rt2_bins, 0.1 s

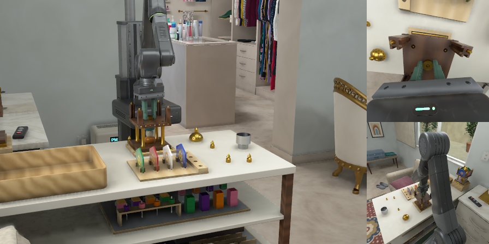R 470 -162 136, 0 0 -100, 12 -99 0, 26. Base. Camera 2105 -822 564, -87 43 -25, 44 90 0

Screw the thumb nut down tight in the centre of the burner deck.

0 128 128 128 128 128 83 254 128 128 128
